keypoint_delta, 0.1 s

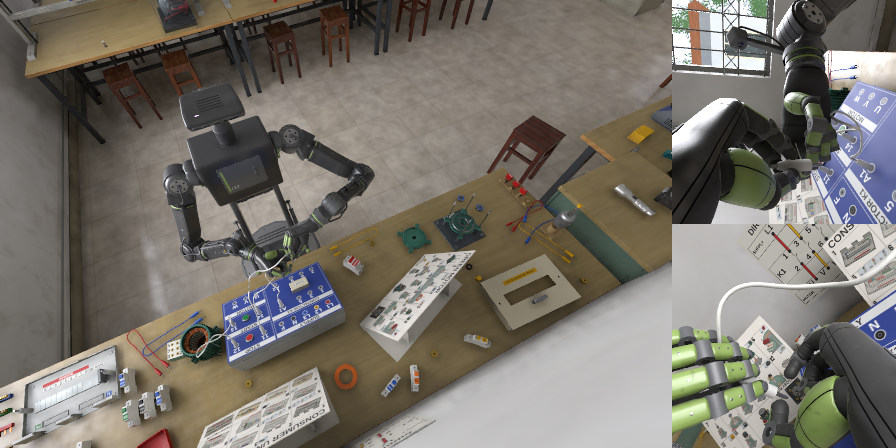R -192 977 433, 98 7 18, 18 -2 -98, 12, tips 17 27 106, 17 66 108, 6 43 73, -10 40 63, -21 39 59. L -182 945 443, -18 67 -72, 97 23 -4, 1, tips 15 -40 123, 22 -60 126, 4 -52 125, -13 -51 122, -28 -52 109. Base. Camera 2018, -4 86 51, 100 4 0

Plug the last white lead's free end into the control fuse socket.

R471502492498504505500505496t500500500i500501500m500500501r500500501l500500501 L500500500495499500504501500t501487495i499510497m500504498r500500500l500500500 B500500500
